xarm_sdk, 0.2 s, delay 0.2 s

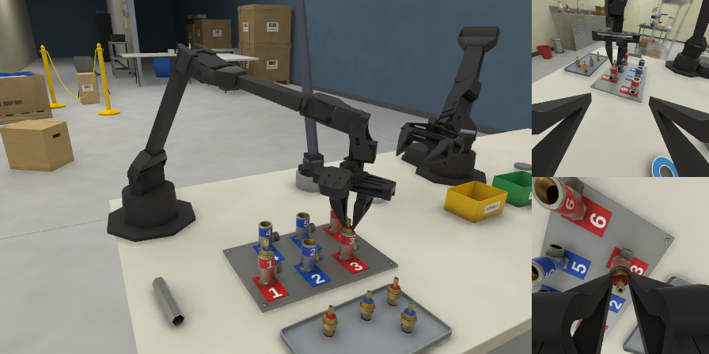R 373 -105 85, 0 0 -100, 79 61 0, 16. L 251 132 160, 34 -86 -37, -92 -39 6, 66. Camera 918 -468 440, -88 30 -37, 33 95 0
right.set_servo_cartesian([372.9, -104.5, 85.0, 180.0, 0.1, 127.5])
right.set_gripper_position(205)
left.set_servo_cartesian([251.4, 132.4, 159.6, 171.6, -67.9, -59.3])
left.set_gripper_position(850)

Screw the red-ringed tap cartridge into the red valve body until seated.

right.set_servo_cartesian([372.9, -104.5, 84.9, 179.8, 0.1, 94.6])
right.set_gripper_position(142)
left.set_servo_cartesian([251.5, 132.4, 159.5, 171.2, -67.9, -59.0])
